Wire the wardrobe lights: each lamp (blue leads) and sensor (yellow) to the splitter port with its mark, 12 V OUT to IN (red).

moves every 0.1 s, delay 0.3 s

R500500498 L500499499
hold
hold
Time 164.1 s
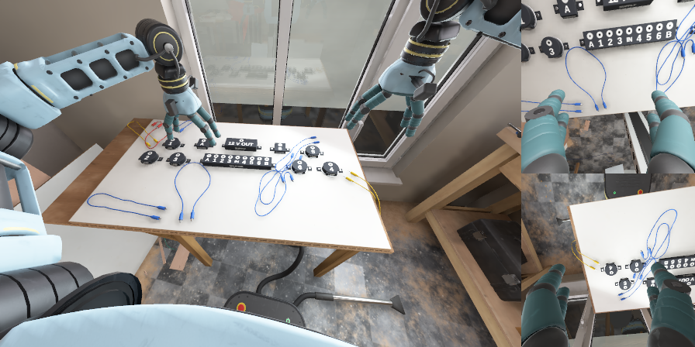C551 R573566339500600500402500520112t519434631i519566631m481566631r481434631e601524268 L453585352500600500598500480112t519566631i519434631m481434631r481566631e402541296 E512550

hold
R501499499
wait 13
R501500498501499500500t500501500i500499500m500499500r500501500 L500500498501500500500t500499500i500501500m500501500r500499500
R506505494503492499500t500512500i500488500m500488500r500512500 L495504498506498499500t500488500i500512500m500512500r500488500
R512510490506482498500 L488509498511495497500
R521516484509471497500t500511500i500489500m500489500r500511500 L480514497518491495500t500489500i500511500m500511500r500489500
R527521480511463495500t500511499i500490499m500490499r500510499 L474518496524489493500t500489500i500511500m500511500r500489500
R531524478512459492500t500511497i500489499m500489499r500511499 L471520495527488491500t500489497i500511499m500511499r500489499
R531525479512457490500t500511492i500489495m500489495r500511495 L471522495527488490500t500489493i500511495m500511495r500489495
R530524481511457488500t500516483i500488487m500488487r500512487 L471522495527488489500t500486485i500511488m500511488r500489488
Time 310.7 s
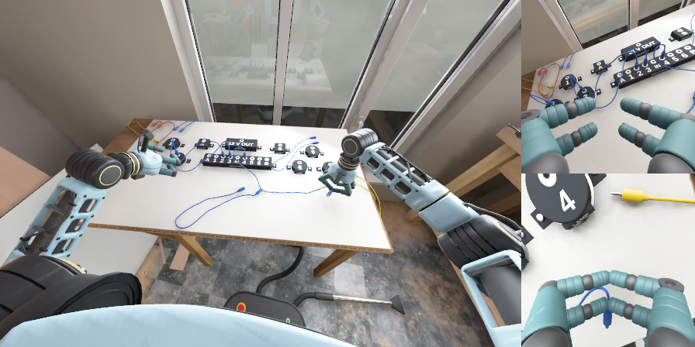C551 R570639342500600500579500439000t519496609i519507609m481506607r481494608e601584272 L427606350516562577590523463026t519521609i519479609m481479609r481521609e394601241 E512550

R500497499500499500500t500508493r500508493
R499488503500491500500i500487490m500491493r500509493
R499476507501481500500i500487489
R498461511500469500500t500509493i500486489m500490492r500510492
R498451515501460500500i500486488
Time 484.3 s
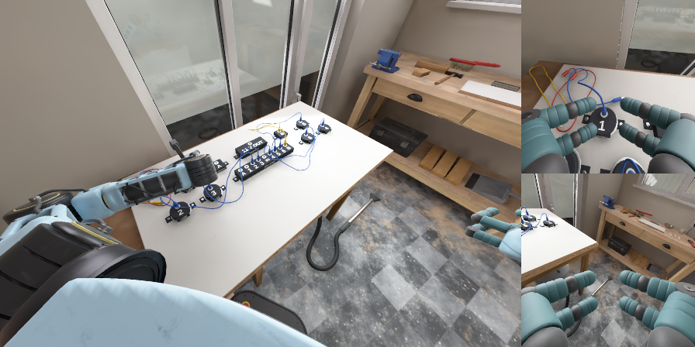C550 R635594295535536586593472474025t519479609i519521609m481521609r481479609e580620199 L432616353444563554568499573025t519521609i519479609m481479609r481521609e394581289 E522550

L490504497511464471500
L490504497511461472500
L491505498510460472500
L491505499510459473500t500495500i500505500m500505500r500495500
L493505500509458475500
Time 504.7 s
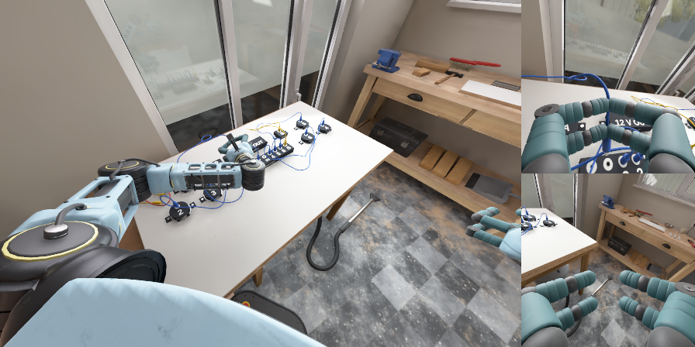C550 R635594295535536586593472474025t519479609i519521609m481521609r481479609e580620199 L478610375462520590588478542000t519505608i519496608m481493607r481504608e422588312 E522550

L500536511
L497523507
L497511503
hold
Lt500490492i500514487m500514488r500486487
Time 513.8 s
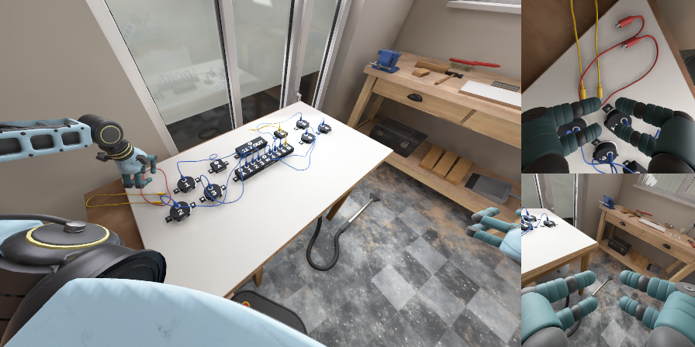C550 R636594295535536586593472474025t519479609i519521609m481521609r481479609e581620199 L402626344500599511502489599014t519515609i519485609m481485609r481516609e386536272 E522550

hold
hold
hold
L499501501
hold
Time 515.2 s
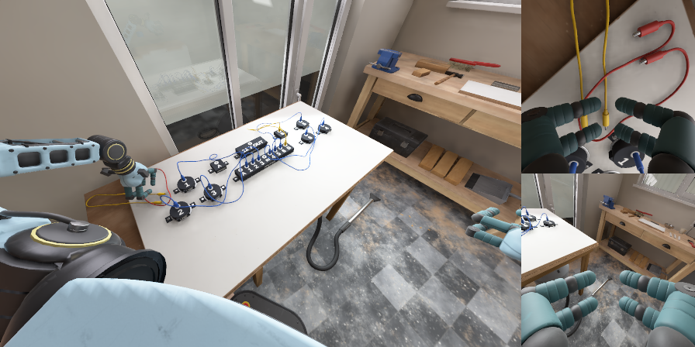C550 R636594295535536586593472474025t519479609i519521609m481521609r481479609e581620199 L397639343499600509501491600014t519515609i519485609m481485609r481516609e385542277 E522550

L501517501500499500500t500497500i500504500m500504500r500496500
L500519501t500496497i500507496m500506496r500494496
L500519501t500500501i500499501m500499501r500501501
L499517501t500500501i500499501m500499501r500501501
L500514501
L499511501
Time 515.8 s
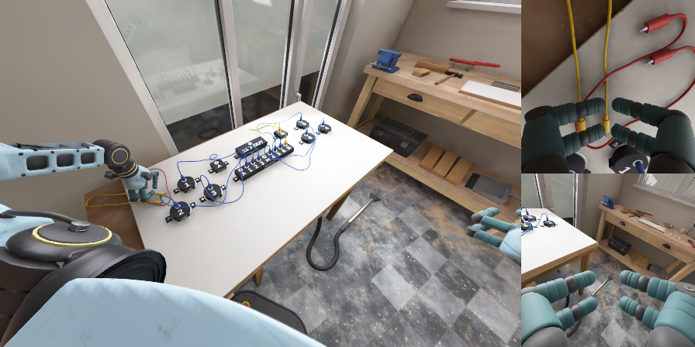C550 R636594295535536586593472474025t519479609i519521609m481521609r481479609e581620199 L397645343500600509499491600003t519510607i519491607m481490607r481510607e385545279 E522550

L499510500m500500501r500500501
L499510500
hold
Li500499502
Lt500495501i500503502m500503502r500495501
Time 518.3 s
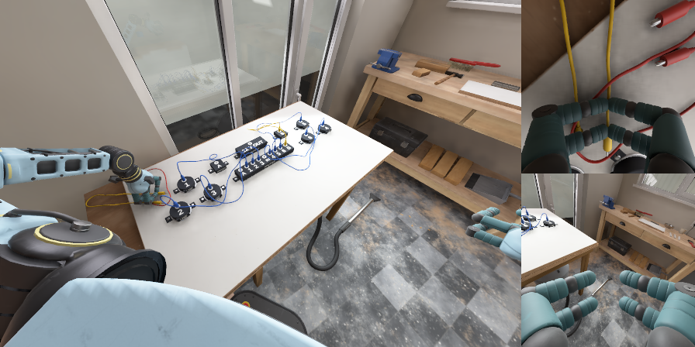C550 R636594295535536586593472474025t519479609i519521609m481521609r481479609e581620199 L397647343499600509499491600000t519506609i519494608m481493607r481506607e385545279 E522550

Lt500493495m500507495r500493495
Li500510493
hold
hold
L503493502
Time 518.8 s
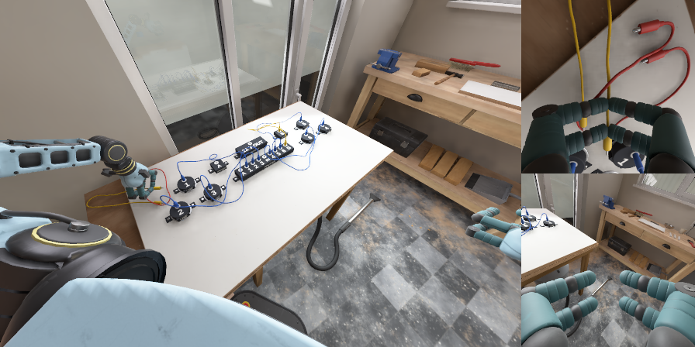C550 R635594295535536586593472474025t519479609i519521609m481521609r481479609e581620199 L397639343499600509499491600000t519506609i519494608m481493607r481506607e385541277 E522550

L508484503
L514473504
L519467505
L524466508t500492494i500510492m500508494r500492494
L530471511t500491493i500512490m500510492r500490492
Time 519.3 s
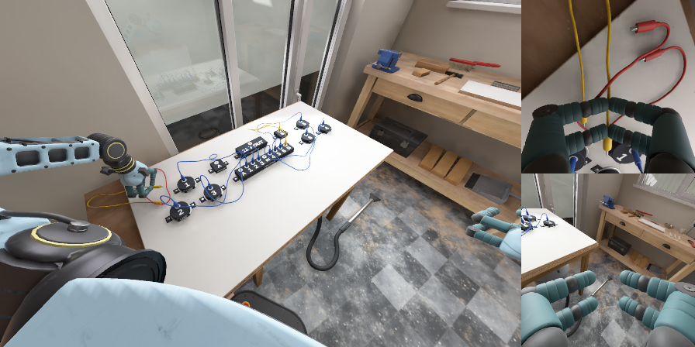C550 R636594295535536586593472474025t519479609i519521609m481521609r481479609e581620199 L399635343499600509499491600000t519506609i519494608m481493607r481506607e386540275 E522550

L535480515t500490491i500514488m500512490r500488490
L540486517t500489491i500515487m500513489r500487489
L548488521
L552488522t500490492i500513489m500511491r500489491
L540493520504503502500t500493495i500509494m500507495r500493495
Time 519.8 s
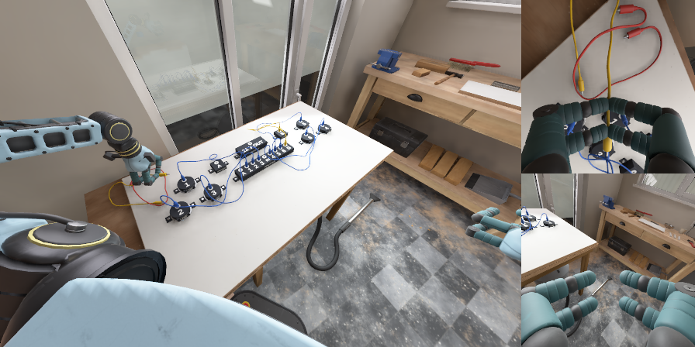C550 R635594295535536586593472474025t519479609i519521609m481521609r481479609e581620199 L412622347499600509499491600000t519506609i519494608m481494607r481506607e386541278 E522550

L523499517509507506500t500492494i500511492m500509493r500491493
L512503515514512511500t500490492i500513489m500511491r500489491
L510503516518515515500t500492493i500511491m500509493r500491493
L513501518519517518500t500490492i500513489m500511491r500489491
L515497519520518519500t500489491i500515487m500513489r500487489
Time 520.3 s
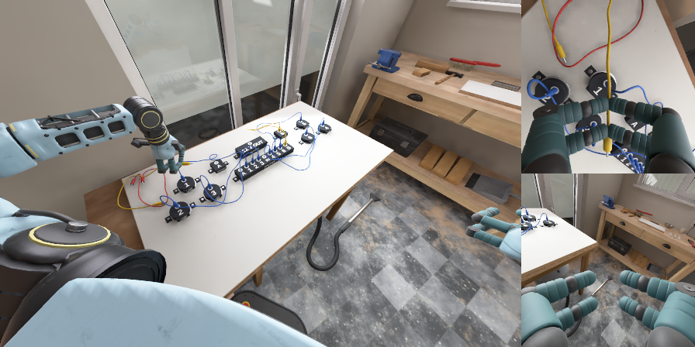C550 R635594295535536586593472474025t519479609i519521609m481521609r481479609e580620199 L428619355496599513503487599000t519506609i519494609m481494607r481506608e387552286 E522550

L516495518519517521500t500488489i500516485m500514487r500486487
L516493517518516522500t500487488i500518483m500516485r500484485
L517493517518515523500t500487487i500518482m500517484r500484484
L517493517517514524500
L518493516517513526500
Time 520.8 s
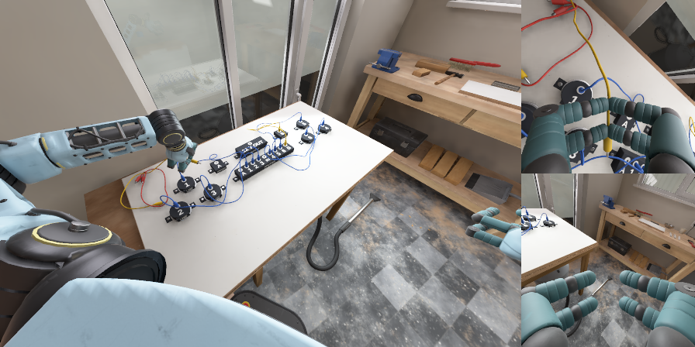C550 R635594295535536586593472474025t519479609i519521609m481521609r481479609e580620199 L434617364476586545537465586000t519506609i519494608m481494607r481505607e390561291 E522550

L518493516516512527500i500518482e519530517
L518494515515511528500e522529517
L518494515515510528500
L519495514514509529500
L519495514514507529500
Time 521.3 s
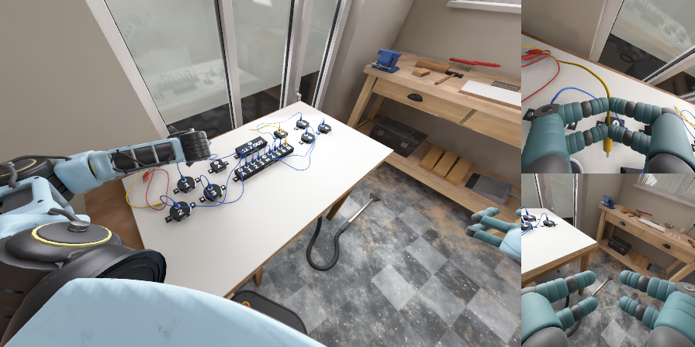C550 R635594295535536586593472474025t519479609i519521609m481521609r481479609e580620199 L442613372460559570567466566000t519505609i519495608m481494607r481505607e397574299 E522550

L519496514514506530500
L518500514513504529500
L511518516511503523500
L503536518507502516500t500487488
L497543516504501509500
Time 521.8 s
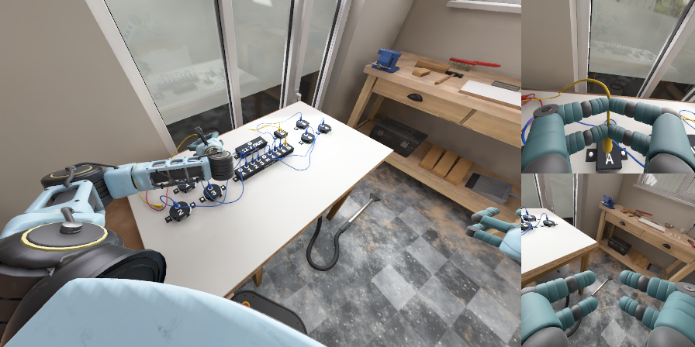C550 R635594295535536586593472474025t519479609i519521609m481521609r481479609e580620199 L449610378451526583583485554000t519505609i519495608m481494607r481505607e406583304 E522550

L495537512
L495523506
hold
L498504501t500488489i500517484m500515486r500485486
Lt500490492i500514489m500512490r500488490
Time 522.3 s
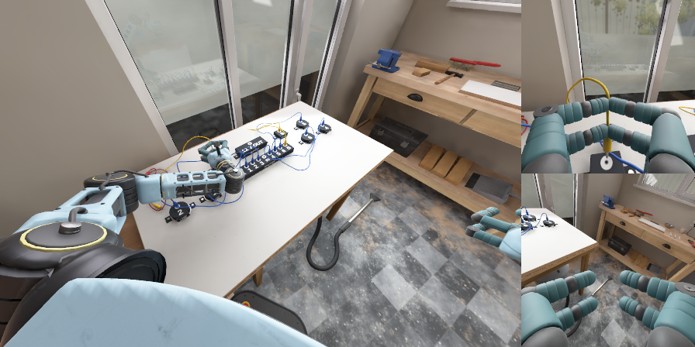C550 R635594295535536586593472474025t519479609i519521609m481521609r481479609e580620199 L452621385449504586586500551000t519505609i519495608m481494608r481505607e415592306 E522550

Lt500493495i500510493m500508494r500492494
Li500509493m500507494r500493494
hold
hold
hold
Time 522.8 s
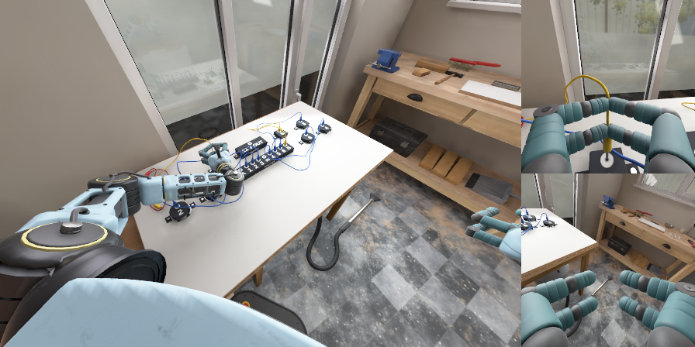C550 R635594295535536586593472474025t519479609i519521609m481521609r481479609e580620199 L451624385449505586586500551000t519506609i519494608m481494608r481506608e416592306 E522550

hold
L499500500
hold
Lm500508494
hold
L499501500r500492494
hold
L499503500
L499506500
L499508501
L498508502
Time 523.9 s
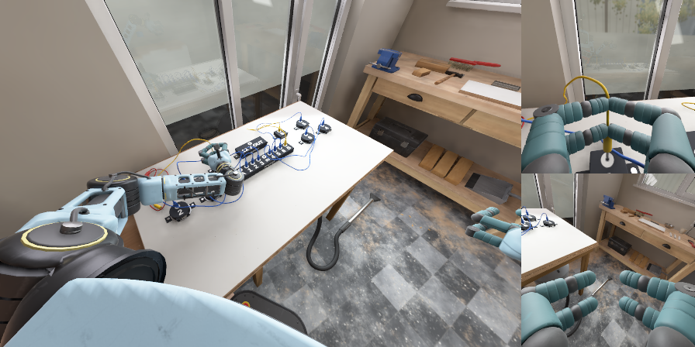C550 R635594295535536586593472474025t519479609i519521609m481521609r481479609e580620199 L451624385449505586586500551000t519506609i519494608m481494608r481506608e416592306 E522550

L498507503
L498506502
L498506502
L498506502
L499505501
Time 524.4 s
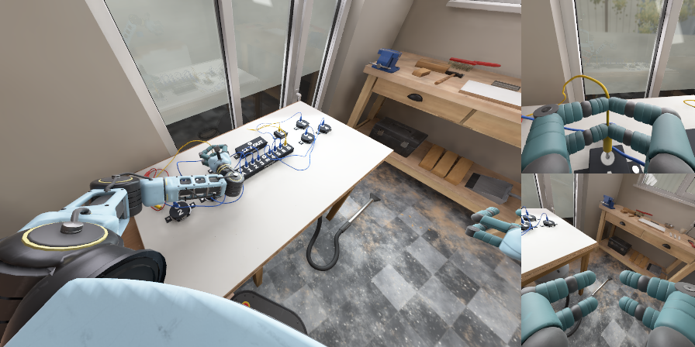C550 R635594295535536586593472474025t519479609i519521609m481521609r481479609e580620199 L451627386449505586586500551000t519506609i519494608m481494608r481506608e417593306 E522550

L500504498
L501503495t500492493i500511491m500510492r500490492
L502503494t500490492i500513489m500512490r500488490
L502503495t500489491i500515487m500513488r500486488
L501503497t500488489i500516485m500515486r500485485
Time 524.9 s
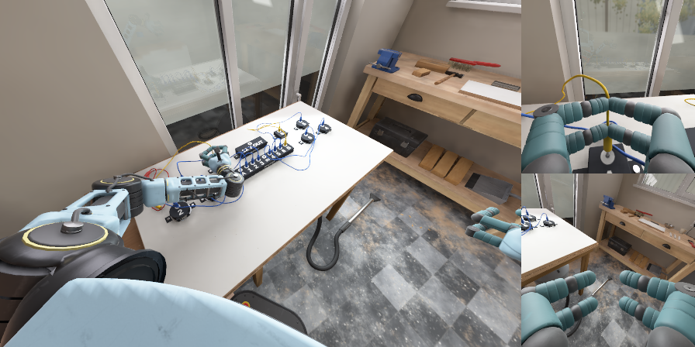C550 R635594295535536586593472474025t519479609i519521609m481521609r481479609e580620199 L450628386449505586586500551000t519506609i519494608m481494608r481506608e417594306 E522550

Lt500487488i500518483m500517484r500483483
Li500519482m500517483r500483482
hold
hold
L500506499i500518482
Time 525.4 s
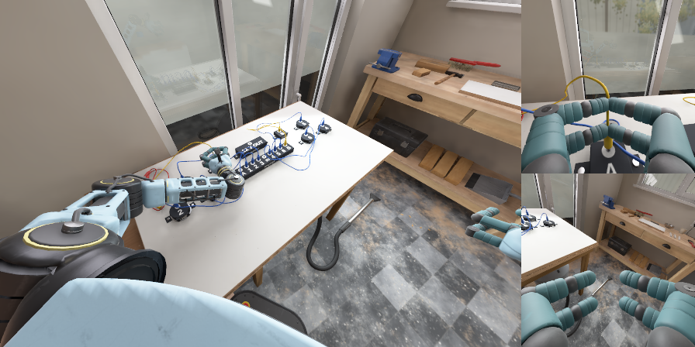C550 R635594295535536586593472474025t519479609i519521609m481521609r481479609e580620199 L451628385449505586586500551000t519505609i519495608m481494608r481506609e417594305 E522550

L500510499
L500513499
L500514499
L500514500
hold
L499509501
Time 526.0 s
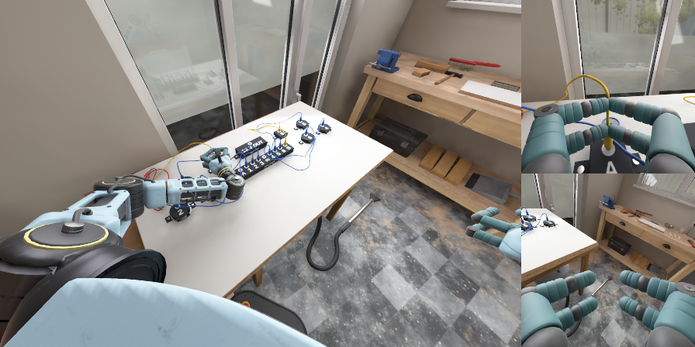C550 R635594296535536586593472474025t519479609i519521609m481521609r481479609e580620199 L451629385449504586586500551000t519505609i519495608m481494608r481506609e418595306 E522550

hold
hold
L499504501
L499501501
L499500501t500492491i500513488m500512488r500488487
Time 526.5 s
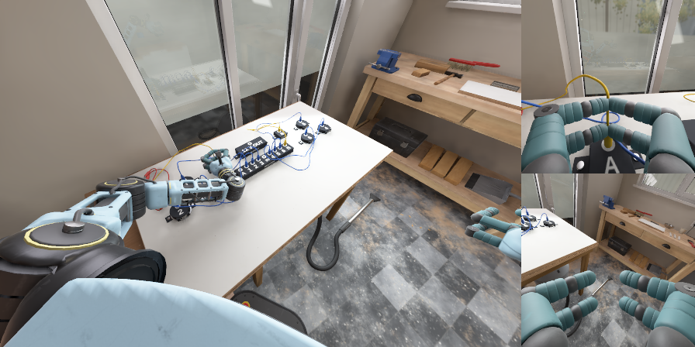C550 R635594296535536586593473474025t519479609i519521609m481521609r481479609e580620200 L451631385449504586586499551000t519505609i519495608m481493608r481506609e418596306 E522550

Lt500502497i500501496m500501496r500499496
Lt500509500i500491501m500493501r500508500
Lt500509501i500489502m500491501r500509501
Li500491502m500490502r500510502
Lm500495501r500505501
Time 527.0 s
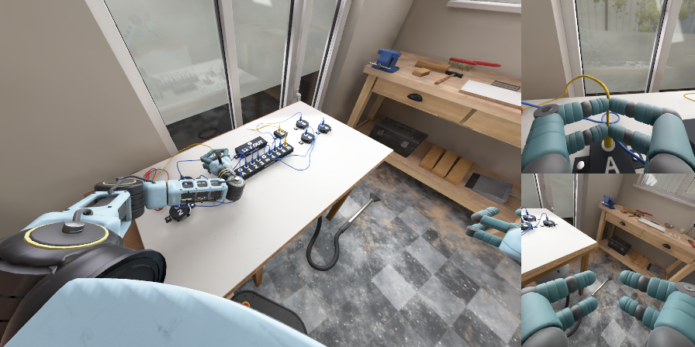C550 R635594295535536586593472474025t519479609i519521609m481521609r481479609e580620199 L451630384449505586586500551000t519507608i519495607m481493607r481507607e418595305 E522550

Lr500501500
L500500500t500503500i500497500m500498500r500502500
L501500497i500497500
L504499493t500505500i500494500m500495500r500505500
L507498486
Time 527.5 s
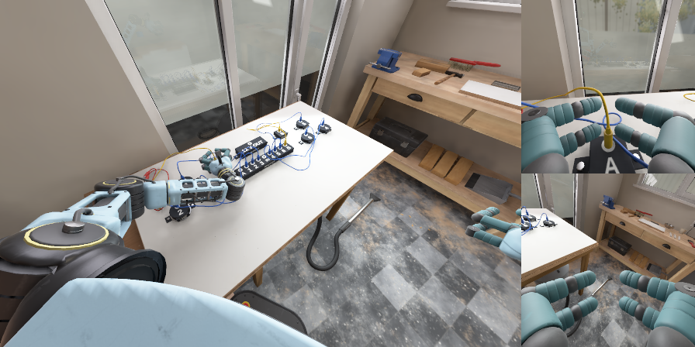C550 R635594295535536586593472474025t519479609i519521609m481521609r481479609e580620199 L451630384449505586586500551014t519515609i519485609m481484609r481516609e418595305 E522550

L511497480i500497500
L513495477
L512494478
L508495486
hold
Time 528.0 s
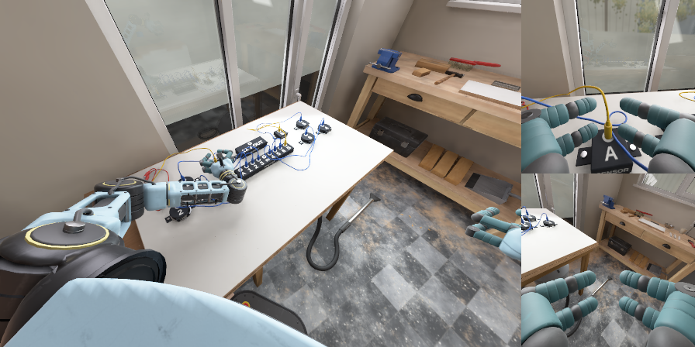C550 R635594295535536586593472474025t519479609i519521609m481521609r481479609e580620199 L454629379450505586586500550025t519521609i519479609m481479609r481520609e418596304 E522550

hold
hold
L498494501497500495500
L497487501493499489500
L496478502488498483500
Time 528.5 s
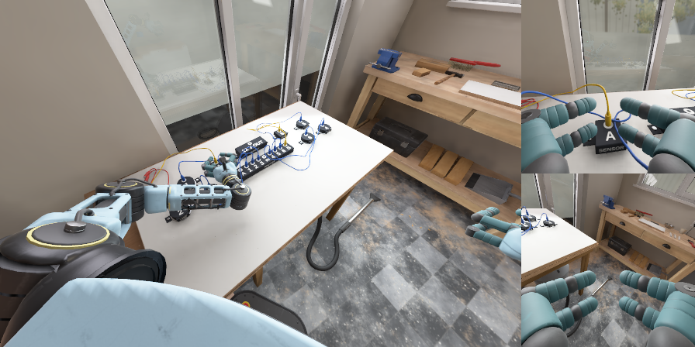C550 R635594295535536586593472474025t519479609i519521609m481521609r481479609e580620199 L457627374449505586586500551025t519521609i519479609m481479609r481521609e418596304 E522550

L496472503485497478500
L496469503483496476500
L496468502483495475500
L497468500482494475500
L498468498482493475500e493477507
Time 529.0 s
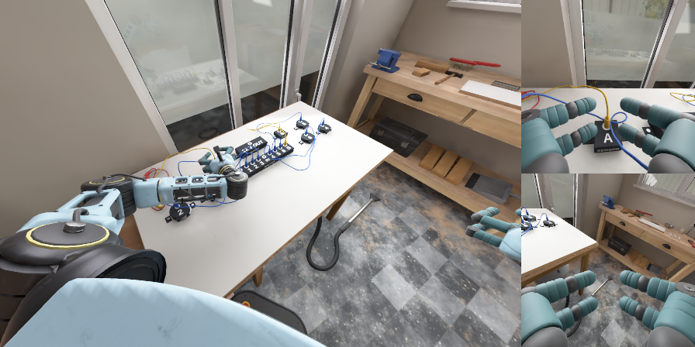C550 R635594295535536586593472474025t519479609i519521609m481521609r481479609e580620199 L456621374450524583584491553025t519521609i519479609m481479609r481521609e413591304 E522550

L499469497481492476500e495473510
L499469497481491477500e497471511
L499470496481490478500e499472511
L500470496480489478500e502475511
L499470495479488479500e504476511
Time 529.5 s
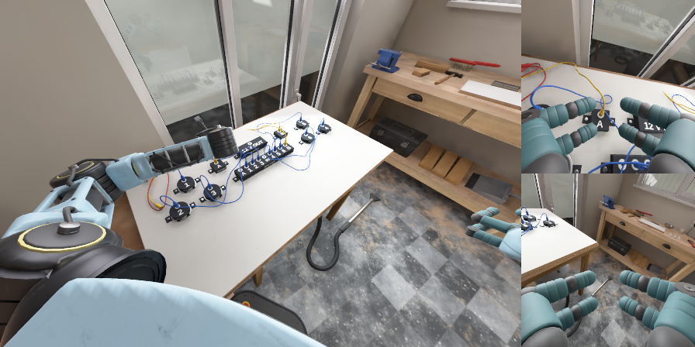C550 R635594295535536586593472474025t519479609i519521609m481521609r481479609e580620199 L456608373460563567572476565025t519521609i519479609m481479609r481521609e408582306 E522550

L500471495479488480500e504475510
L500476495482490484500e505478509
L500482497486493489500e503482506
L500490499492496493500
L499496500
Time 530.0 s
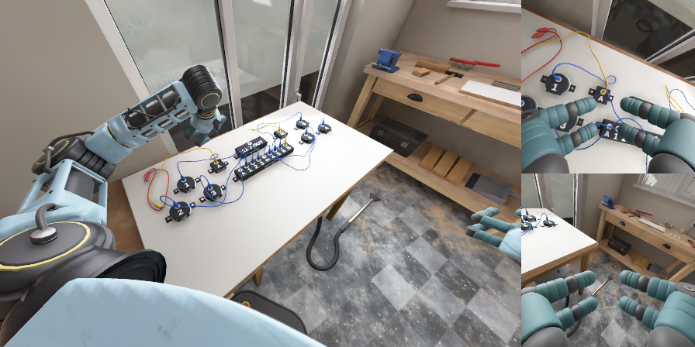C550 R635594295535536586593472474025t519479609i519521609m481521609r481479609e580620199 L457595370477589539552478582025t519521609i519479609m481479609r481521609e408570311 E522550

hold
hold
hold
hold
L500501502501499500500
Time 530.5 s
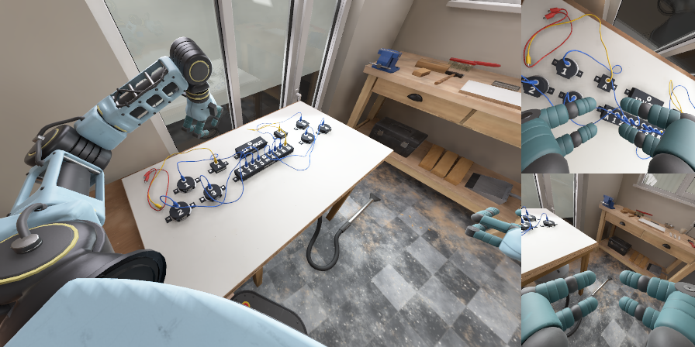C550 R635594295535536586593472474025t519479609i519521609m481521609r481479609e580620199 L457590369485595526544483588025t519521609i519479609m481479609r481521609e408565312 E522550

L501502504504496498500
L502503509507492495500
L503504514512488492500e493498495
L505504518516485488500e490495493
L508503521519482483500e488495491
L511502523522480478500e487498489
L514500524524480472500e483497485
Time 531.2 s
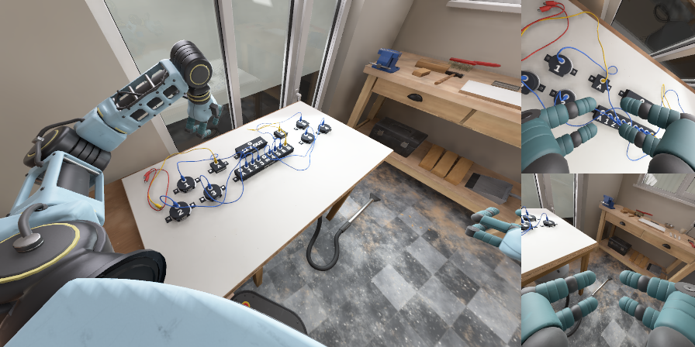C550 R635594295535536586593472474025t519479609i519521609m481521609r481479609e580620199 L458591373488593534533471590025t519521609i519479609m481479609r481521609e406565311 E522550

L518498522524480467500e481495483
L522494518523482460500e480493481
L525491512521486456500e478492478
L522484507525496459500
L517473502532510470500
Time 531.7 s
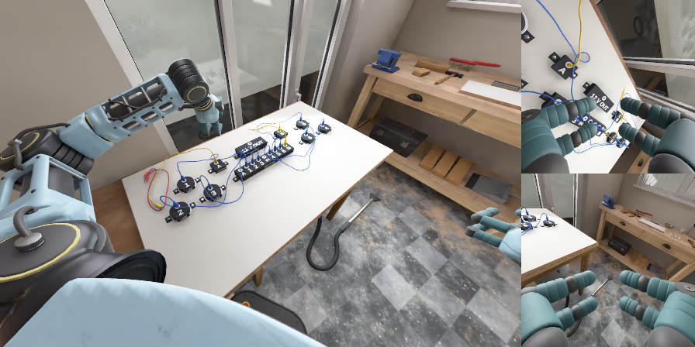C550 R635594295535536586593472474025t519479609i519521609m481521609r481479609e580620199 L464591383503580560494440580025t519521609i519479609m481479609r481521609e401564306 E522550

L515455500539521481500
L514437500542529488500
L514430495539533493500
L511439483534537499500
L507458467525540506500
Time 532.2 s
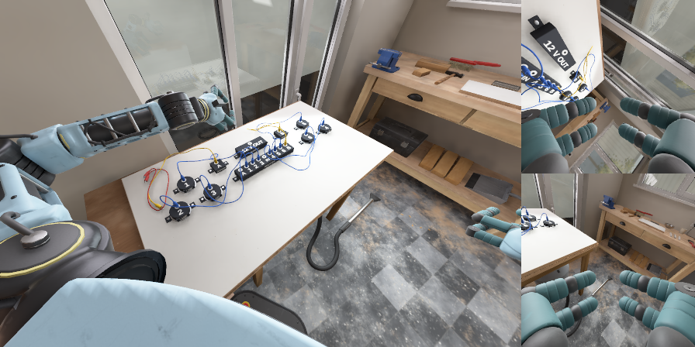C550 R635594295535536586593472474025t519479609i519521609m481521609r481479609e581620199 L474579387537538585457426551025t519521609i519479609m481479609r481521609e392560295 E522550

L499483454514541515500e488484476
L488511448503538525500e490484475
L471535449493531534500e491486474
L451554454485522541500e492487473
L432561460479513545500e493491474
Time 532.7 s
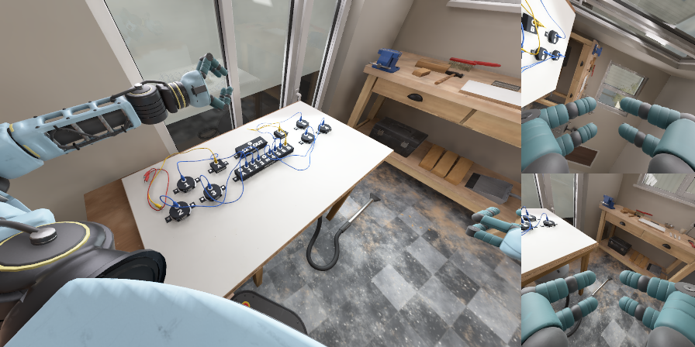C550 R635594295535536586593472474025t519479609i519521609m481521609r481479609e580620199 L480556374583506556486406531025t519521609i519479609m481479609r481521609e386552283 E522550

L416559465475503547500e495493477
L405552469473495546500e496494479
L400541470474488545500e497494480
L401530470476483542500e498495482
L408518471479480538500e499495485
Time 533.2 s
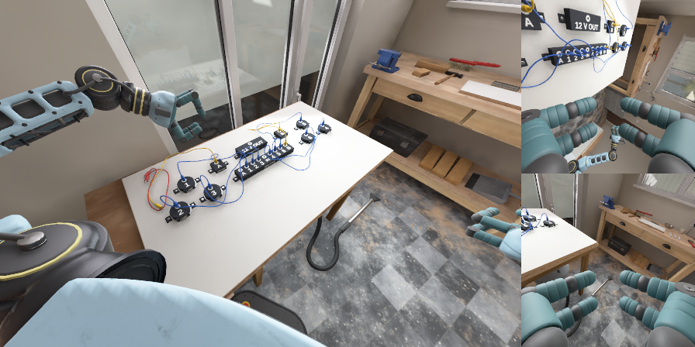C550 R635594295535536586593472474025t519479609i519521609m481521609r481479609e581620199 L454580354571566525548429551026t519521609i519479609m481479609r481521609e383548270 E522550

L419509472481480533500e499497487
L432503475485481527500e499499489
L447500479488484522500e500498494
L463498484491488516500e500499496
L478499491495493510500
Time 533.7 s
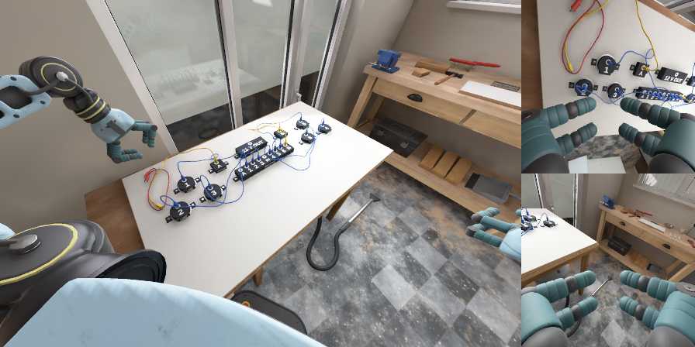C550 R636594295535536586593472474025t519479609i519521609m481521609r481479609e581620199 L413591340519598509555482581026t519521609i519479609m481479609r481521609e382546262 E522550

L489500497497497505500
hold
hold
hold
hold
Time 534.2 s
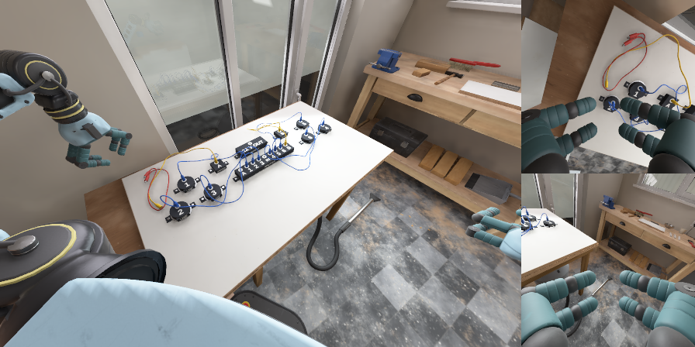C550 R636594295535536586593472474025t519479609i519521609m481521609r481479609e581620199 L400590334501600500545499589026t519521609i519479609m481479609r481521609e382545261 E522550

hold
hold
L500501502
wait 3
L499525501t500495500i500505500m500505500r500495500
L499548501
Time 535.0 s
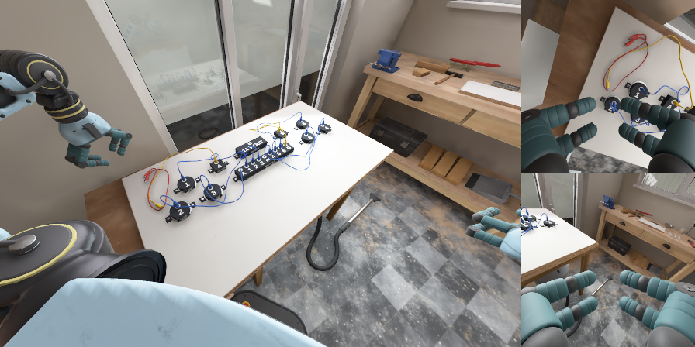C550 R636594295535536586593472474025t519479609i519521609m481521609r481479609e581620199 L400590334500600500545500589026t519521609i519479609m481479609r481521609e382545261 E522550

L499565501i500505500m500505500
L500568501t500497497i500505497m500505497r500495497e499504502
L500569501t500499500i500501500m500501500r500499500
L500569501
L499569501
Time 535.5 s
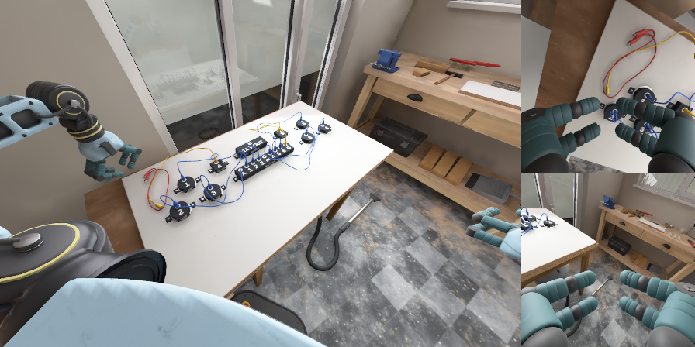C550 R636594295535536586593472474025t519479609i519521609m481521609r481479609e581620199 L400606334500600499545501589016t519516609i519484609m481484609r481516609e382545261 E522550

L500565500
L500545500
L500523500
hold
hold
